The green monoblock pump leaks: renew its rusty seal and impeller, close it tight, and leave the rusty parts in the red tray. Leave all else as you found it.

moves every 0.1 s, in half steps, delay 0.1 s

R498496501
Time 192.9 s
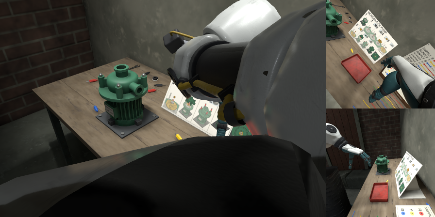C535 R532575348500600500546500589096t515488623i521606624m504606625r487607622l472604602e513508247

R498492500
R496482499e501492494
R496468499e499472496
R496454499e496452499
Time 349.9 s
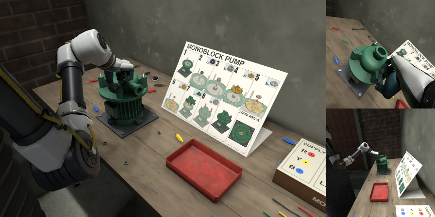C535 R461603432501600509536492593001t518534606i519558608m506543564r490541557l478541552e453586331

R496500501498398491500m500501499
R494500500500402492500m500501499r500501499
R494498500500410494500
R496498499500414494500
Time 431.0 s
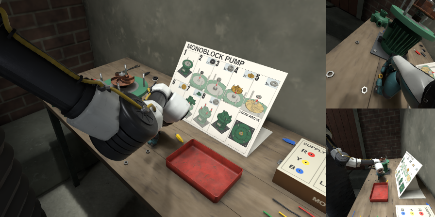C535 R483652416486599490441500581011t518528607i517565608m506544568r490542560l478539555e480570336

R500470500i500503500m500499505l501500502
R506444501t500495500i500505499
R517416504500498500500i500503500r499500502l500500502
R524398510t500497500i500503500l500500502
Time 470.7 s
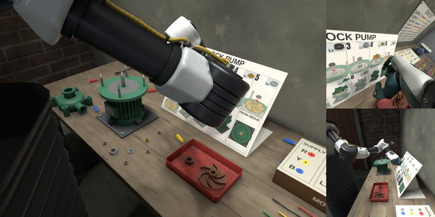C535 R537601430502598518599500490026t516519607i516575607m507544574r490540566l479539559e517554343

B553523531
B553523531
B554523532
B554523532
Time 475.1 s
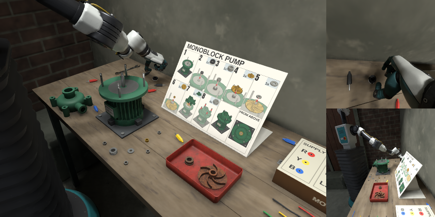C535 R489638534496598517597500524026t516519607i516575607m507544574r490540566l479539559e451558445

R492548515
R494548507498498500500
R496540501
R496526499
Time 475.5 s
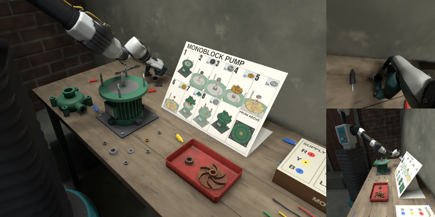C535 R488648537495599517597501525026t516519607i516575607m507544574r490540566l479539559e440567452

R497510497
hold
hold
Rt501505500i501495500
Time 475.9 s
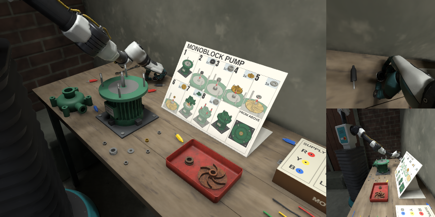C535 R488652537495599516597500525026t516519607i516575607m507544574r490540566l479539559e436569455

hold
Ri500495500
Ri500495500
Ri500495500
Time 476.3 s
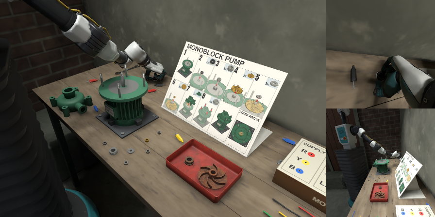C535 R488652537496599516597500525019t517523607i517570607m507544574r490540566l479539559e436568455

Rt500502500i501495500
Rt500504499i501495500
Rt500501499i500499499
Rt500503498i500497498m500500498r500500499l500500499
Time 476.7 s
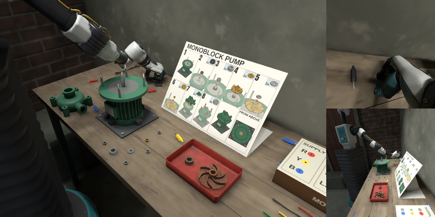C535 R488652537496599516597500525015t517525607i518565608m507544574r490540566l479539559e436568455

Rt501506498i501494497m500500497r500500497l501500497
Rt500507498i501493497m500500497
Rt500507498i501491497m500500497r500500497l501501497
Rm500500497r500500497l501500497
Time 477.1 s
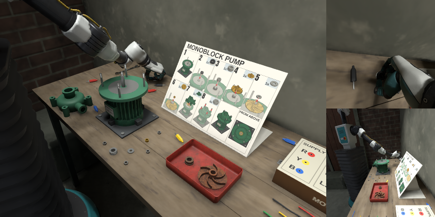C535 R488652537496599516597500525013t517526606i518565607m507544572r490540564l479539557e436568455

Rt501507497m500500497l500500498
Rm500500497r500500497l500500498
hold
Rm500500497r500501497l500501498
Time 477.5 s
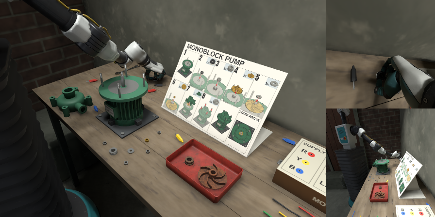C535 R488652537496599516597500525013t517527607i517565608m507544568r490540560l479539554e436568455

hold
R496494499m500500497r500501498l500501498
hold
hold
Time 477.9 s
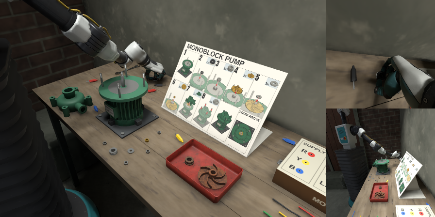C535 R488652537496599516597500525013t517527607i517565608m507544565r490541558l479540552e436568455

Rm500501499r499501499l500501499
hold
R499488498
R499474498r500502499
R485456502
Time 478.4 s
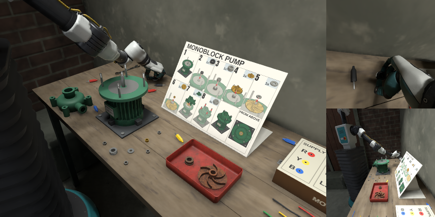C535 R488650537496599516597500525013t517527607i517565608m507545563r490542556l478542551e437568454

R458440510500496500500
R434430517500492500500
R415428518500488500500
R403430517500484502500
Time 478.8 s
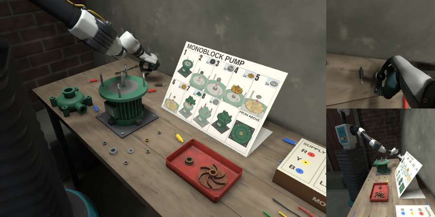C535 R479638539496599517596500528013t517527607i517565608m507545563r490543556l478542550e445564448

R400432514500482502500
R399434508500480502500
R398436504500476500500
R399436500498474500500
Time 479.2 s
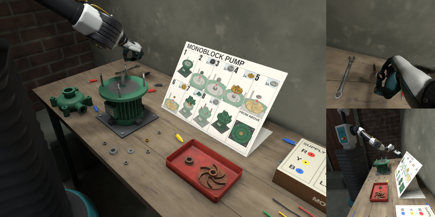C535 R458625541493598516591500541013t517527607i517565608m507545563r490543556l478542550e451559445

R398438495498472501500
R395438490500466502500
R394440488500462502500
R395444484500460500500
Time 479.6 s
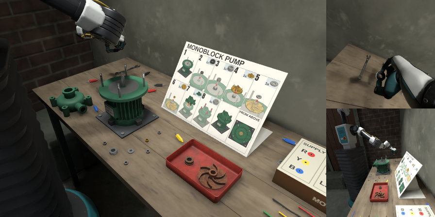C535 R436612540490598514580500560013t517527607i517565608m507545563r490543556l478542550e454555444

R393446482500458500500
R394450478498454501500
R395450476500448502500
R393454473500442500500
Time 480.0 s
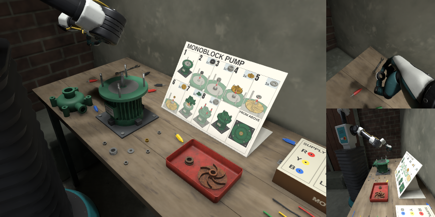C535 R414601535486599510557500582013t517527607i517565608m507545563r490543556l478542550e455555443

R394458470500436500500
R397462468500432502500
R403466468500430502500
R410472472500430502500
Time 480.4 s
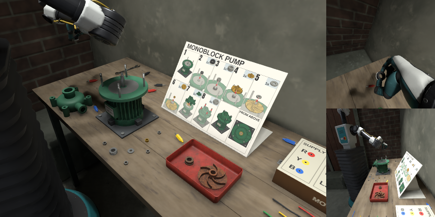C535 R393593528483599502513500599013t517527607i517565608m507545563r490543556l478542550e454555443

R415478471500428500500
R422484472500430500500
R430488474498430501500
R442492477498438501500
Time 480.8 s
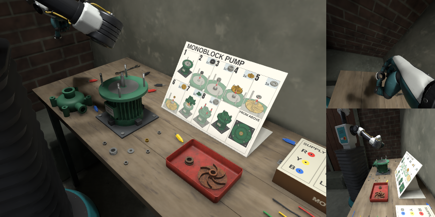C535 R377589521485599494462500592013t517527607i517565608m507545563r490543556l478542550e451558446

R457494483500452502500
R474496489500470502500
R486498497500486500500
R494498500500496500500
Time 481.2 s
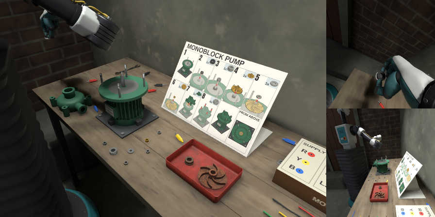C535 R370588517487599489435500576013t517527607i517565608m507545563r490543556l478542550e447561449

hold
R498498500
hold
hold
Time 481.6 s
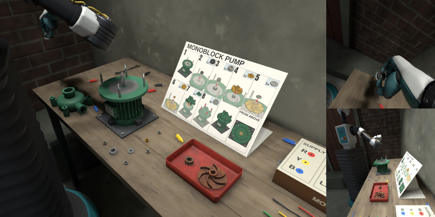C535 R370588517487598489435500576013t517527607i517565608m507545563r490543556l478542550e447562450

hold
hold
R496500501
R496502501
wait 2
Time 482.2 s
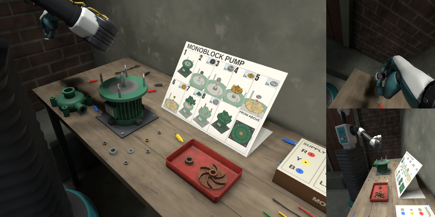C535 R370588518487598489435500576013t517527607i517565608m507545563r490543556l478542550e446562449

hold
B499499499
B495497493
B488493485
R501496496 B481489477
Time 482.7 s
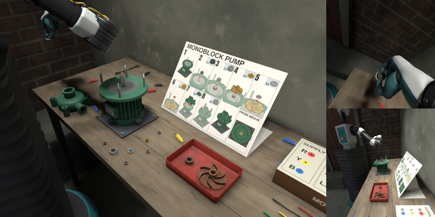C535 R372589517487598489436500577013t517527607i517565608m507545563r490543556l478542550e447562448

B474486470
B469483463
B464480458
B461479454
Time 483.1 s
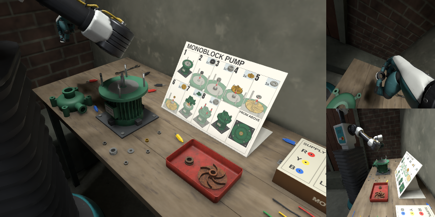C535 R394588506486598490444500583013t517527607i517565608m507545563r490543556l478542550e461561433

B458478451
B457477449
B458477449
B459478450
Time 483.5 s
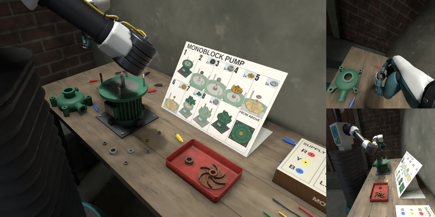C535 R424588486484598492456500590013t517527607i517565608m507545563r490543556l478542550e479562405

B461479454
B464480458
B469483463
B474486469
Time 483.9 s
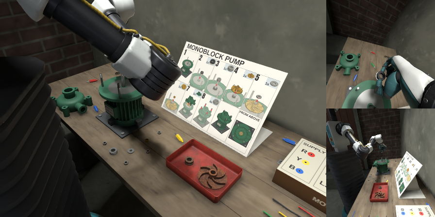C535 R449588464483598495468500595013t517527607i517565608m507545563r490543556l478542550e493562375

B480489476
B487492484
B493496492
hold
